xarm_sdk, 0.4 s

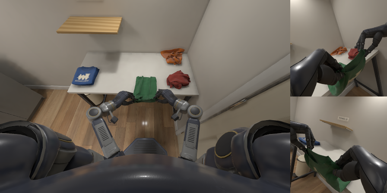R 398 -70 155, 28 59 -75, 76 34 55, 0, tips 16 36 125, 23 51 126, 3 50 126, -12 47 122, -28 88 110. L 386 68 155, 27 -60 -76, -75 36 -55, 0, tips 15 -39 124, 21 -51 126, 3 -48 125, -13 -47 122, -28 -49 109. Base. Head 0 60. Camera 98 0 695, 50 0 -87, 0 -100 0
right.set_servo_cartesian([398.3, -70.2, 154.5, 143.9, -20.8, 128.9])
right.set_gripper_position(0)
right.move_thumb(15.5, 36.3, 125.4)
right.move_index(22.9, 50.8, 125.9)
right.move_middle(3.3, 50.1, 125.7)
right.move_ring(-12.4, 46.7, 121.7)
right.move_little(-27.9, 88.2, 109.6)
left.set_servo_cartesian([385.8, 68.3, 154.9, -143.9, -20.6, -129.8])
left.set_gripper_position(0)
left.move_thumb(15.1, -38.9, 124.2)
left.move_index(21.5, -50.5, 125.7)
left.move_middle(2.7, -48.2, 125.5)
left.move_ring(-12.6, -47.0, 121.8)
left.move_little(-28.0, -48.6, 109.4)
base.move(0.0, 0.0, 0.0)
head.move(-0.1, 59.9)

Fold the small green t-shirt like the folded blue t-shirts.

right.set_servo_cartesian([411.4, -70.3, 176.6, 150.9, -22.0, 126.3])
right.set_gripper_position(3)
right.move_thumb(19.1, 68.6, 109.9)
right.move_index(18.4, 31.9, 117.1)
right.move_middle(4.7, 40.8, 120.8)
right.move_ring(-12.5, 47.7, 121.7)
right.move_little(-27.7, 89.2, 109.6)
left.set_servo_cartesian([403.1, 67.9, 177.4, -150.9, -21.8, -127.3])
left.move_thumb(18.3, -67.6, 110.7)
left.move_index(18.7, -33.2, 117.7)
left.move_middle(4.7, -39.5, 120.6)
left.move_ring(-12.6, -47.7, 121.8)
left.move_little(-27.9, -49.4, 109.4)
head.move(-0.2, 59.8)
